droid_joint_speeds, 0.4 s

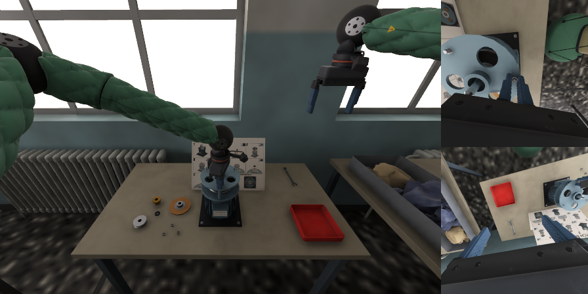R joints 133 60 -111 111 -65 98 -131, 663 -346 541, 0 0 -100, 0 100 0, 110. L joints 116 24 -122 116 104 -62 153, 648 -1 239, 0 0 -100, -95 31 0, 12. Torso joints 681. Base. Head 0 30. Camera 153 -4 704, 86 0 -51, 0 -100 0

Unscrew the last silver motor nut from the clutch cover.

[0.00, 0.00, 0.00, 0.00, 0.00, 0.00, 0.00, 0.00, 0.01, 0.00, -0.01, 0.01, -0.02, 0.00, 0.03, 0.75, 0.000, 0.000, 0.000, 0.000, 0.00, 0.00]
